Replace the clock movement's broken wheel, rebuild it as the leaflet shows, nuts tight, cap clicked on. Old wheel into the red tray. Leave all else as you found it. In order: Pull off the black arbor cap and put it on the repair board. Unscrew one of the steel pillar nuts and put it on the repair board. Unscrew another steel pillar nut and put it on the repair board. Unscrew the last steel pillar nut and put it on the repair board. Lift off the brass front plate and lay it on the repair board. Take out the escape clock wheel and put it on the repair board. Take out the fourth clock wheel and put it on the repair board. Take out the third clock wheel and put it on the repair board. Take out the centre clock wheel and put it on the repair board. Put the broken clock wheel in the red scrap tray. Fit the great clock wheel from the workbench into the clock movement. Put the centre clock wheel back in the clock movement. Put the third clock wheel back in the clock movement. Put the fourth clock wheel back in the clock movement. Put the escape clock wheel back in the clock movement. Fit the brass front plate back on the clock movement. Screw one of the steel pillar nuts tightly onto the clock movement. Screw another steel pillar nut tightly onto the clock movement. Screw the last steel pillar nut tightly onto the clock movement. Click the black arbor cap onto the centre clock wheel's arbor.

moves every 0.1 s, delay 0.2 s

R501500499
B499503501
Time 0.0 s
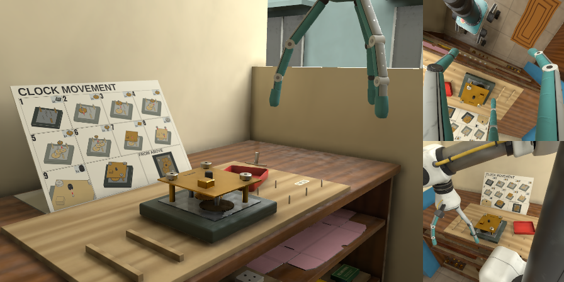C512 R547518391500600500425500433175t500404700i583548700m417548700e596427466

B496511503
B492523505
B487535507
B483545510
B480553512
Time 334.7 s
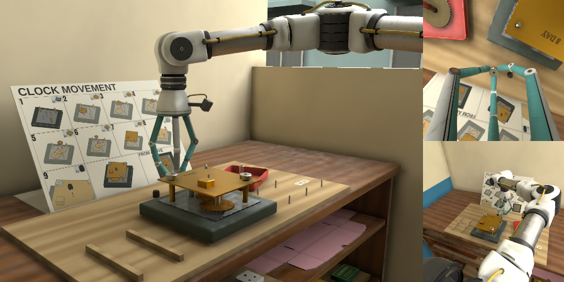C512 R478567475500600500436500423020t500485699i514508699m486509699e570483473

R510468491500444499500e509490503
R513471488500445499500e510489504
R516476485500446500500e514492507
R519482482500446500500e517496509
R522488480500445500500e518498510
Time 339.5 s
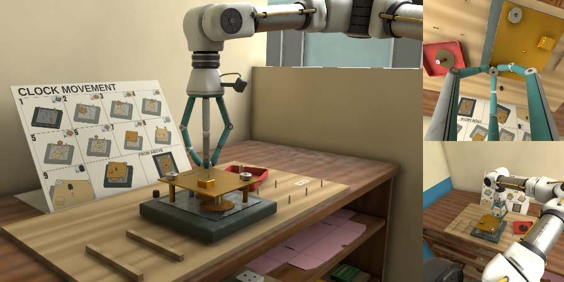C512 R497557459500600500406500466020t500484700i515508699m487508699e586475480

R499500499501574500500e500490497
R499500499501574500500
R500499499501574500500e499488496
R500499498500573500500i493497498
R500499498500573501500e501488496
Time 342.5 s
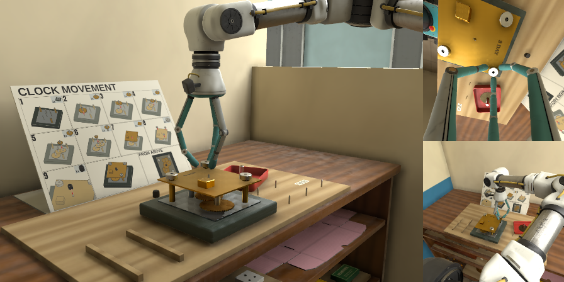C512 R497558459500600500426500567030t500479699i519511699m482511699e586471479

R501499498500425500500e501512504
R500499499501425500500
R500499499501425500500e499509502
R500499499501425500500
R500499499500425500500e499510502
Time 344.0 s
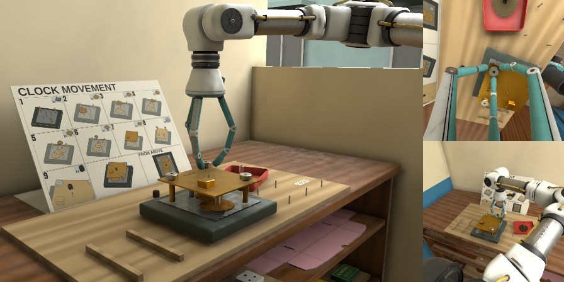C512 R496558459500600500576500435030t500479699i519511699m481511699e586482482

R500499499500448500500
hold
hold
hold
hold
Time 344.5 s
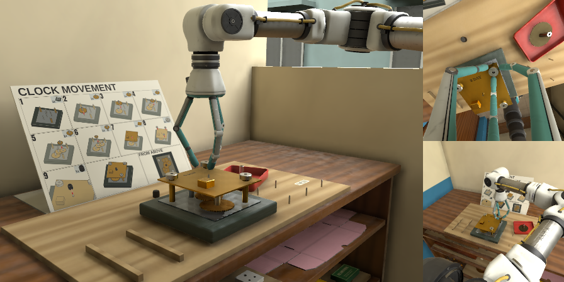C512 R497558459500600500600500496030t500479699i519511699m481511699e586484482

hold
Rt500504500i497498500m504497500
hold
Rt500504500i497498500m504497500
Rt500504500i497498500m501500500
Rt500504500i497498500
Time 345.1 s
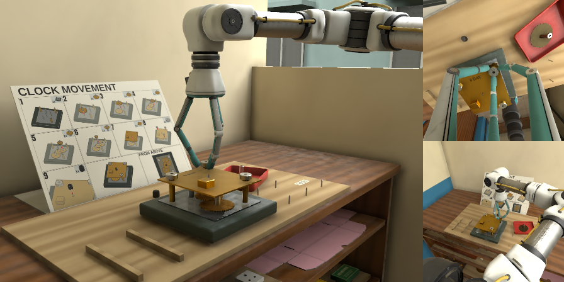C512 R497558459500600500600500496023t500483699i516509699m484509700e586484482

Rt500499500i500501500
Rt500503499i496498499m507496498
Rt500508497i490494497m512493496
R500499499500508500500t500507498i491495497m510494497
R500499499500524500500t500505498i494496497m507496497e501497500
R500499499501543500500i494497498
R500499499501559500500e501492499
R500499499501569500500m507495498
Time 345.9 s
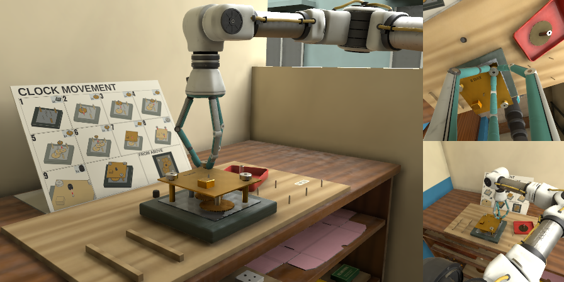C512 R497558459500600500598500482020t500484699i515508699m486509699e586483482

R500499499500573500500
R501499499500575500500e500494499
R501499499500575500500i492497497m508494497
R501499498500575500500t500506499i490496497m509494497
R500499498500575500500t500507498m510493496e501494499
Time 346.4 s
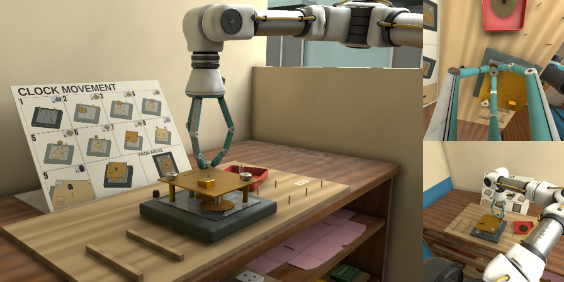C512 R496558459500600500541500409020t500485699i515508699m486509699e586480481

R500499498500575500500i490496497
R500499498500576500500e500491498
R500499498500576500500
R500499498500575500500e499489497
R500499498500575500500
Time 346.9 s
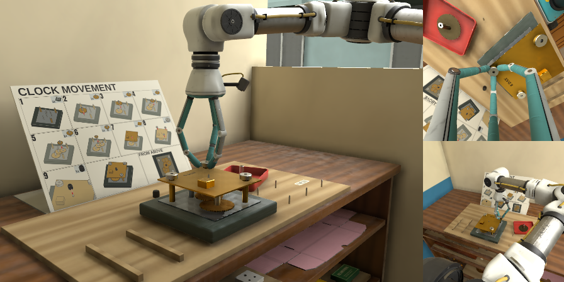C512 R497558459500600500441500419020t500484699i515508699m486508699e586477481

R500499498500575500500
R500499498500575500500e499490497
R500499498500575500500
R500499498500575500500
R500499498500576500500e500490497
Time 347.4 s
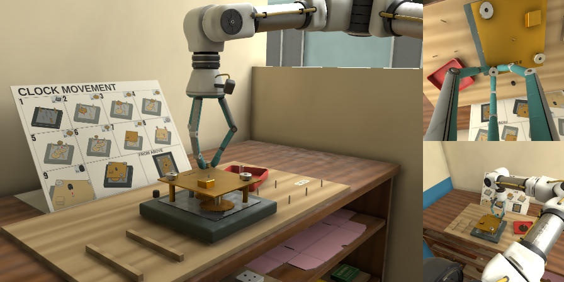C512 R497558459500600500401500511020t500484699i514508699m486508699e585473479

R500499498500575500500
R499499498500575500500e498487496
R499499498501575500500
R499499499501575500500
R499499499501576500500e498487494
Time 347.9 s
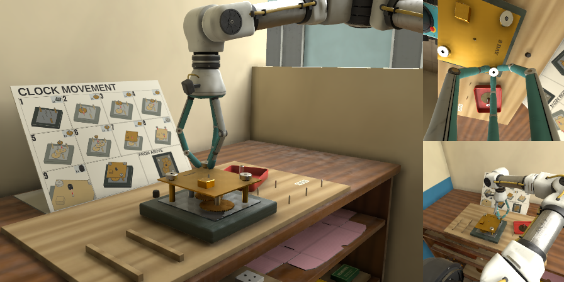C512 R497558459500600500461500592020t500484699i514508699m485508699e585468478

R500499499500576501500
R500499499500563501500
R500499499500540500500
Rt500506498i492497497m509496497
Rt500504499i494498498m508497498
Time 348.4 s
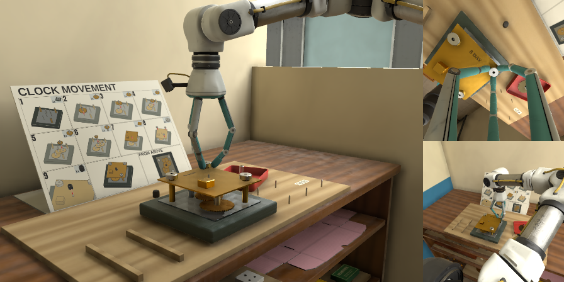C512 R497558459500600500556500583020t500485699i514508699m485508699e585463476

hold
Rt500505499i492497498m509495497
Rt500504499i494497498m507496498
R500499499500499500500t500502499i498499499m502499499
R500499499500498500500t500499500i501500500m499500500
R500499499500496500500t500499500i501501500m499501500
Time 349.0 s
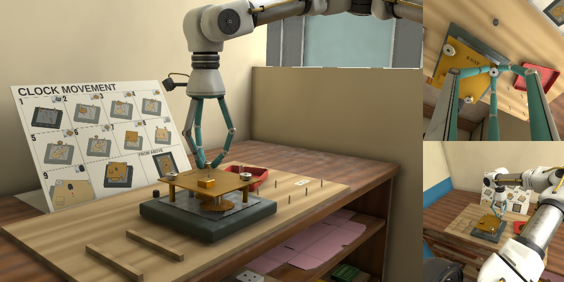C512 R497558459500600500563500577020t500484699i515508699m485509700e584463475

R500499499500493500500t500498500i502501500m499501500
R500499499500482500500t500498500i502502500m498501500e501502501
R500500499500469500500t500497500i502501500m498501500
R500500498501452500500m498501500
R501500498500439500500t500498500e501514506
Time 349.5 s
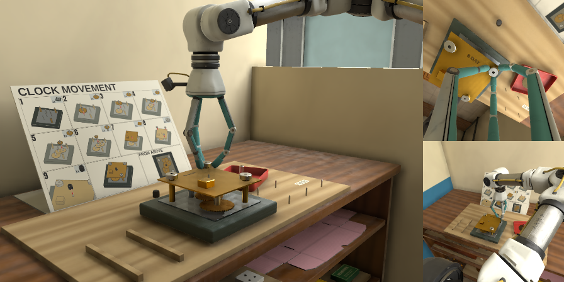C512 R497558459500600500549500587027t500481699i517510699m482510700e584464476

R501499499500430500500i501501500
R500499499500427500500t500499500e502514506
R500499499500425500500
R500499498500425500500e500512504
R501500498500425500500t500499500
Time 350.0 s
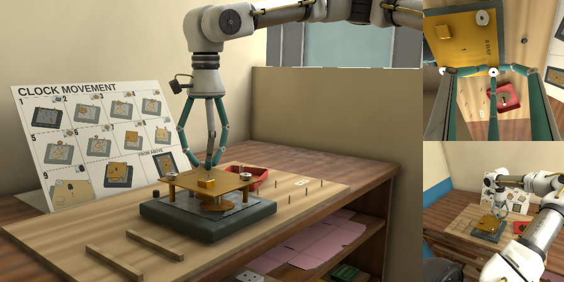C512 R496558459500600500459500591030t500479699i518511699m481511700e585469478

R500499499500425500500
R500499499500425500500e501512504
R500499499500425500500
R500499499500425500500
R500499498500425500500e500512503
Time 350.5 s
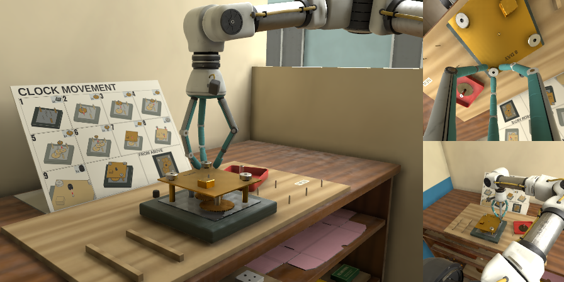C512 R497558459500600500400500510031t500478699i519511699m481511700e586474480

R500500499500425500500
R500499498500425500500e500509502
R500500498501424500500
R500499499501424500500e498508501
R500499498501424500500
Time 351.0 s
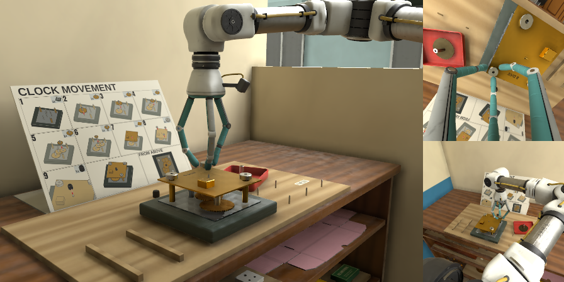C512 R497558459500600500443500418031t500478699i519511699m481511700e586478481

R500499499500425500500e499507501
R500499499500425500500
R500499499500425500500
R500500498500425500500e501509502
R500500498500425500500
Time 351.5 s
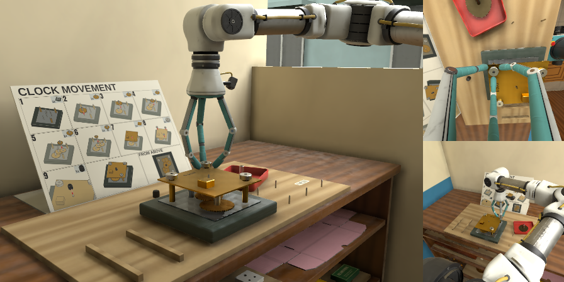C512 R497558459500600500543500410031t500478699i519511699m481511700e586481481

R500499499501425500500e500506501
R501499499501429500500
R500499499500448500500
R500499498500471500500
hold
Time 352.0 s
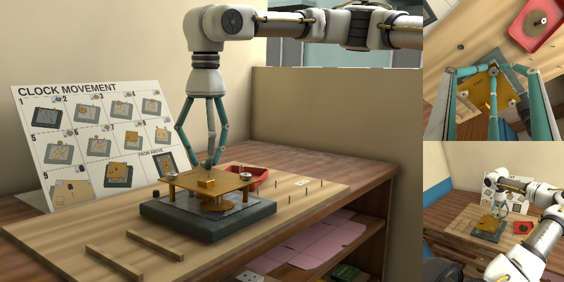C512 R497558459500600500599500487031t500478699i519511699m481511700e586484482

R500499498
hold
hold
Rt500504500i497498500m505497499
hold
Rt500504500i497498500m505497500
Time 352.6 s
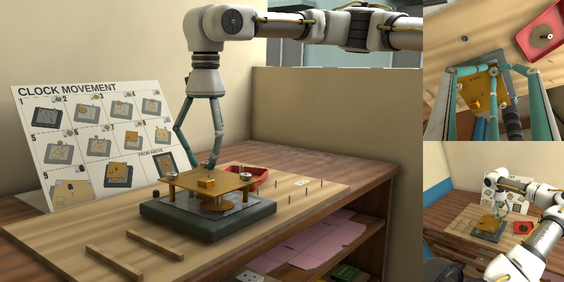C512 R496558459500600500600500497031t500478699i519511699m481511700e586484482

Rt500504500i497498500m504498500
Rt500504500i497498500m499501500
Rt500504500i501500500
Rt500502499i496497499m506497498
Rt500504498i493496497m510495497
R501499499500509500500t500502498i494497498m507496498
R501499499500524500500t500504499i494497498e501497500
R500499499500543500500t500505499i493497498m507496498
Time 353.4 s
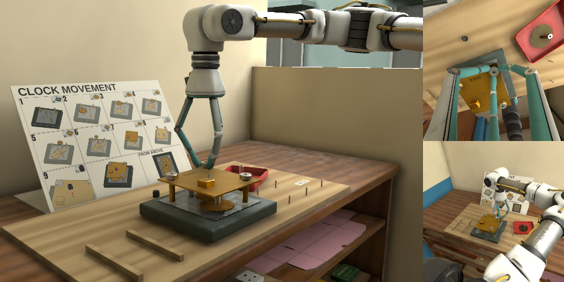C512 R497558459500600500600500497020t500484699i515508699m486508699e586484482

R500499499500559500500e500493499
R500500499500569500500
R500499499500573500500
R501499499500575500500i492497498m508495498e500494499
R501499498500575500500t500506498i491496497m509495497
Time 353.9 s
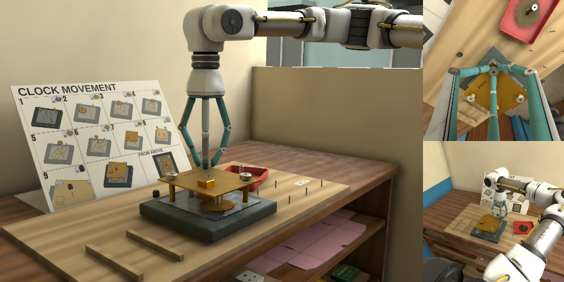C512 R496558459500600500575500434020t500484699i515508699m486508699e586482482

R501499498500575500500t500507498i489495497m510494497e499491498
R500500498500575500500
R500499498500575500500t500508498e499492498
R500499498500576500500
R500499498500576500500e499493498
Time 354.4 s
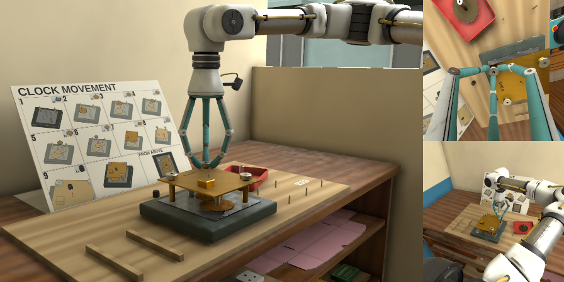C512 R497558459500600500480500402019t500484699i515508699m486507699e586479481

R500500498500576500500
R500499498500575500500e498491497
R500500498500575500500
R500500498500575500500e499490497
R500500498500575500500
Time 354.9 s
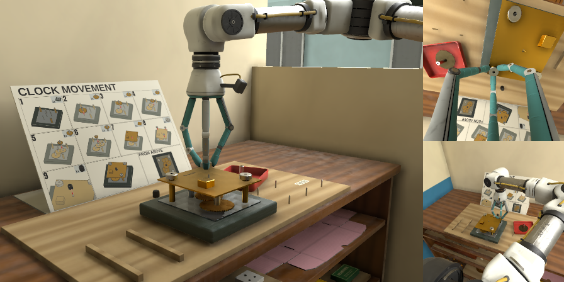C512 R497558459500600500405500469019t500484699i514508699m486507699e586475480

R500499498500575500500e498489496
R500499498500575500500
R499499499500576501500e499488496
R499500499500576501500
R499500499500576500500e498489496
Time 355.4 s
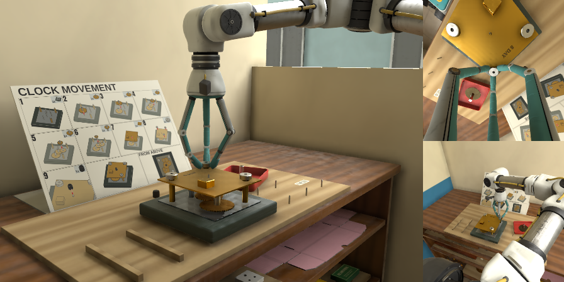C512 R497558459500600500426500567019t500484699i514508699m486507700e585471479

R499499499500575500500
R500500499500575500500i491495496m512495496e498486494
R500500499501575500500
R500500499501563500500
R500499499500540500500
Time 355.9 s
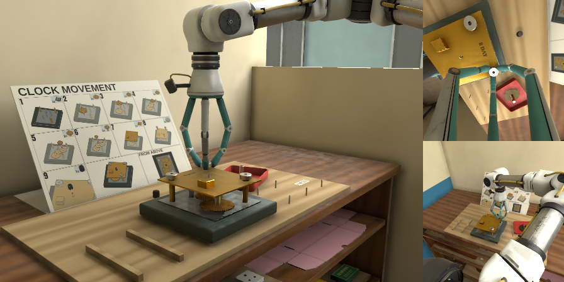C512 R497558459500600500523500597019t500484699i514508699m486507700e585465476

R500499499500519500500
hold
Rt500504498i493497498m507496497
Rt500505498i492496498m508495497
Rt500504499i493497498m507496498
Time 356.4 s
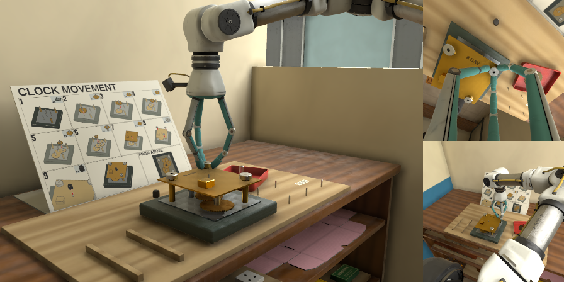C512 R497558459500600500564500577019t500484699i515508699m487508700e584463475

R500499499501499501500t500502500i498499499m503499499
R500499499501497501500t500500501i501500500m500501500
R500500499500496500500t500499500i501501500m499501500
R500500499500492500500t500498500i502501500m499501500
R500500499500483500500t500498500i502501500m498501500
R500499499500469500500t500497500i503501500m497502500e500507503
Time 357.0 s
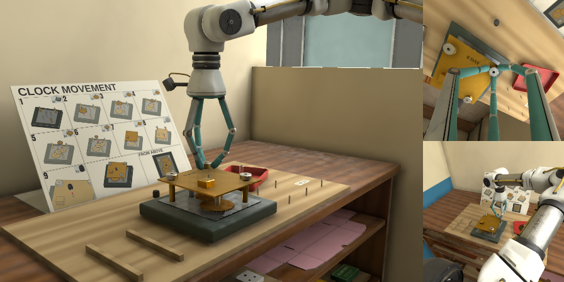C512 R497558459500600500560500580023t500482699i516509699m484509700e585464476

R500499499500453500500i501501500
R500499499500439500500e500513506
R500500499500430500500t500499500i500501500
R500499498500426500500e501513505
R500500499500425500500
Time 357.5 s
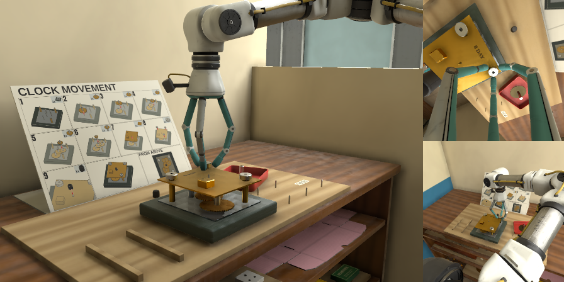C512 R496558459500600500500500600029t500479700i518510699m482511700e585467477

R500499498500425500500
R501500498500425500500e499514504
R500500499500425500500
R500499499501425500500e500510503
R500499499501425500500
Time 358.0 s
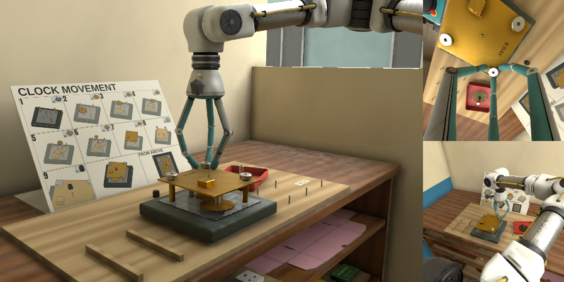C512 R497558459500600500413500549030t500479700i518510699m481511700e586472479

R500499498500425500500e501510503
R500499498500424500500
R500499499500424500500e499510502
R500499499500425500500
R500500499501425500500e500509502
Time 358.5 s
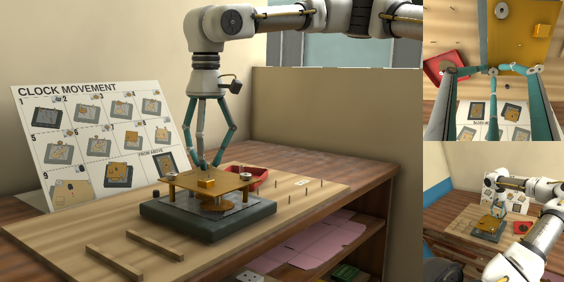C512 R497558459500600500414500448030t500479700i518510699m481511700e586477480

R500499498501425500500
R501499498501425500500
R500499498500425500500e500510502
R500499499500425500500
R500499499500424500500e499507501
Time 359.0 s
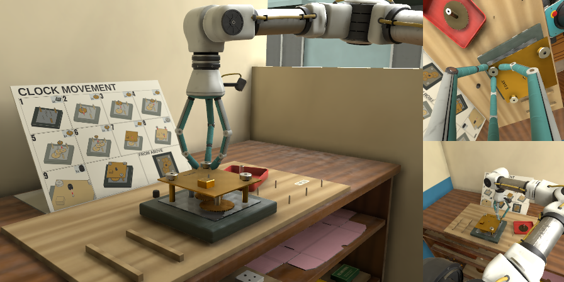C512 R497558459500600500503500400030t500479700i518510699m481511700e586480481

R500500498500424500500
R500499499501424500500e500506501
R501500499501425500500
R500499499501429500500
R500499498500448500500e501505501
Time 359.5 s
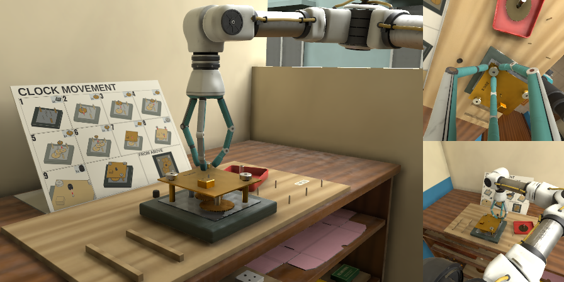C512 R497558459500600500589500454030t500479700i518510699m481511700e586483482

hold
R500499498500489500500
hold
hold
hold
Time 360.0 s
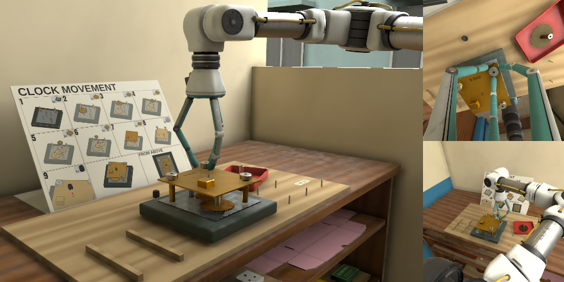C512 R497558459500600500600500498030t500479700i518510699m481511700e586484482

Rt500505500i496498500m505497500
hold
Rt500505500m505497500
Rt500505500i496498500m505497500
Rt500505498i494496498m507496497
Rt500514495i482490493m519489492
Rt500523490i471484486m529483485
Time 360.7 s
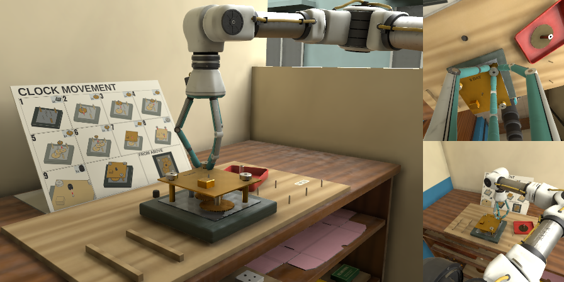C512 R496558459500600500600500497019t500484699i515508699m486508700e586484482

Rt500524490i469483485m531482484
R501499499500509500500
R501499499500525500500i471484486
R501499499500544500500i470485486e501497500
R501499499500559500500m530480485
R501499499500569500500t500522492i468489486m528479485
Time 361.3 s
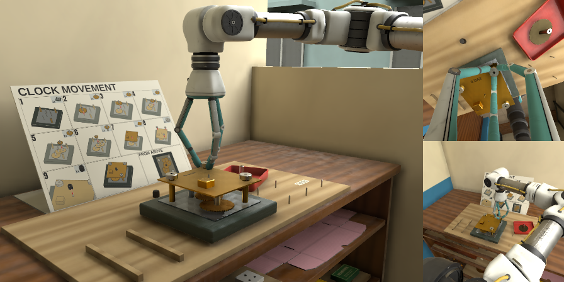C512 R496558459500600500597500476017t500486698i515505698m488510699e586484482

R501499498500573500500e500494499
R501499498500575500500
R500498498500576500500e499491498
R500499498500576500500i468490486m528478485
R500499498500576500500e499492498
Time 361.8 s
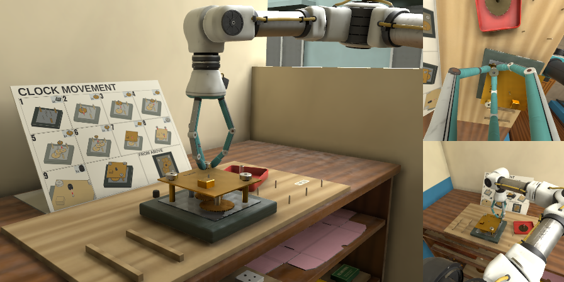C512 R497558459500600500532500405017t500486698i515506698m488509699e586481482

R500499498500576500500
R500498498500576500500e499492498
R499498498500576500500i467490486
R499499498500575500500e497492497
R499498498500575500500
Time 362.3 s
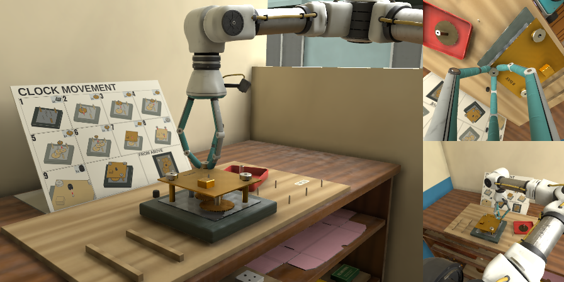C512 R497558459500600500433500426017t500486698i514507698m487508699e586478481

R499498498500576500500e498491497
R499499499500569500500
R499498499500557500500e501491498
R499498500500545500500t500522492i470489487
R499498500500538500500i471488487m532482484
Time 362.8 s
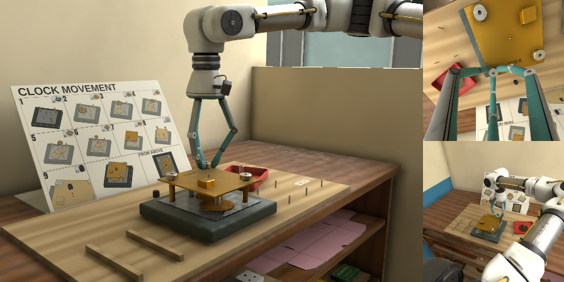C512 R497558458500600500401500516017t500486698i511508698m485506699e585474480

R499499500501535500500
R500499500501534501500
R500498500501534501500e501495499
R500498501500534501500t500521492i472487487m533483484
R500498501500534500500
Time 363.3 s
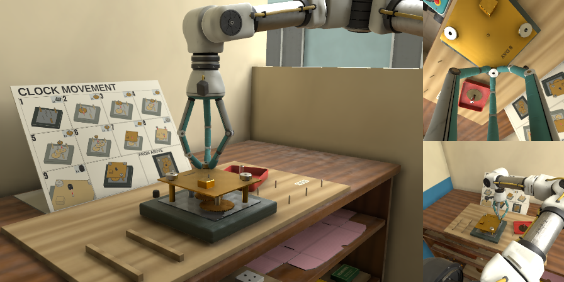C512 R497558458500600500422500562017t500486698i511509698m485507699e585472479

R500499500500534500500
R500498500500534500500e499495498
R500498500500534500500i470489487m532480484
R500498500500534500500
R500498500500534500500
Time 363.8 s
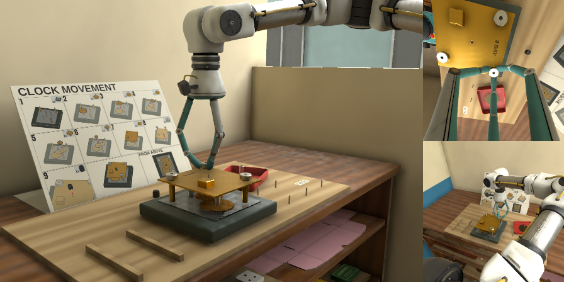C512 R497558458500600500459500591017t500486698i513506698m486509699e585470478

R500499500500534500500i469491487e498494498
R501499500501534500500i468493486m531478483
R501499499501530500500
R501498500501523500500i467495486m529475483
R501498500500517500500m528475484
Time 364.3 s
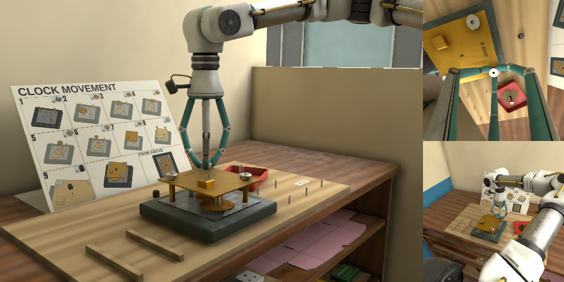C512 R496558458500600500505500600017t500486698i514505698m488511699e585467477

R500498500500513500500i466497487m527474485
R501498500500512500500
R501499500500512500500t500520493i466498487m527473484
R501499499500497500500
Ri465499487m526471484
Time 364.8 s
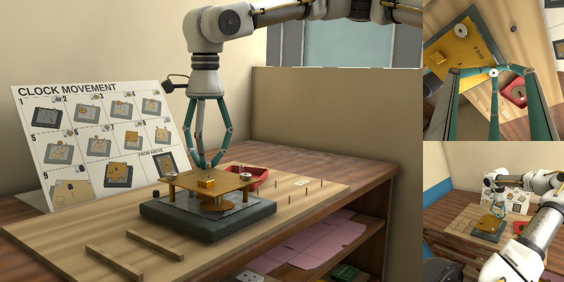C512 R496558459500600500525500597017t500486698i514504698m488511699e585466477

hold
hold
Ri466500487
Rt500511497i482496494m516485493
R501499498500499500500t500501500i498500500m502498500
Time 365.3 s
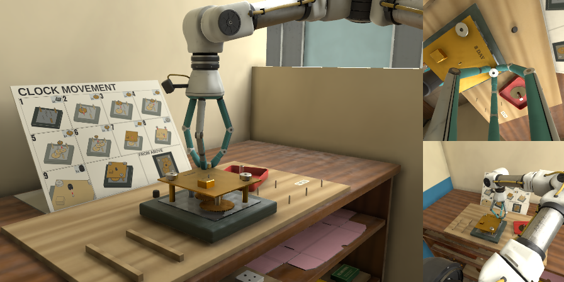C512 R496558459500600500519500598017t500486698i513505698m487510699e585467477

R501499498500498500500t500499500i501500500m499500500
R501499498500497500500t500499500i501501500m498501500
R500500499500496500500t500498499i501502499
R500500499500496500500t500498500m498501500
R500499499t500498500i501502500
R500498499501498500500t500499500
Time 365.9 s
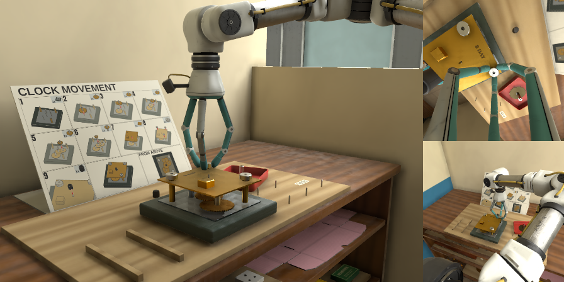C512 R497558458500600500516500599023t500483698i517506699m485512700e585467477

R500494498
R500490498t500499500i501502500m499499499
R498485498500495500500t500498501m498499500
R496481499500486500500t500497501i501502501m498499500e499494497
R489481501500474500500i500502501
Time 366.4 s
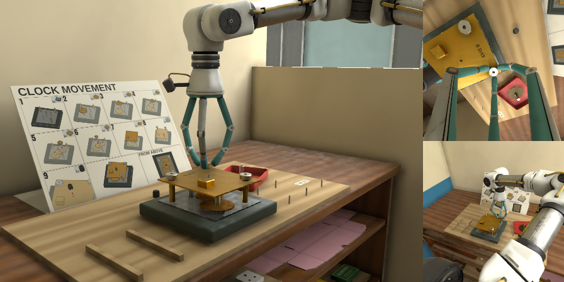C512 R497557459500600500513500599026t500482698i518508699m483512699e585467477

R480485503500461500500
R472490505500451500500i500501500
R466495506500445500500e472515490
R464497507500444500500e468516487
R464500507500443500500e467517485
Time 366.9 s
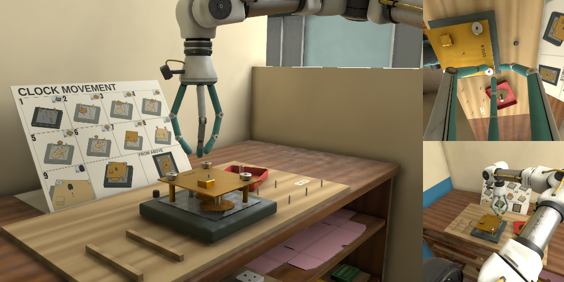C512 R490551460500600500468500595030t500479699i518511700m482511700e579468475

R465504506501444500500e468520485
R468509506501446500500e470521485
R472513505501449500500e473522486
R476518504500450500500e476522487
R481524503500450501500e481523491
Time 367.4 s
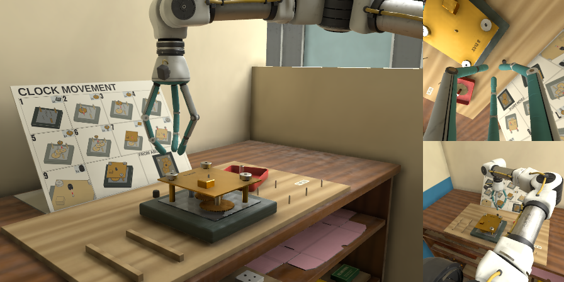C512 R476552463501600500411501545030t500479699i519511700m482511700e566475468

R487529502500448501500
R491532501501449501500
R496532500501454500500
R498529499501465500500
R500522499500479500500
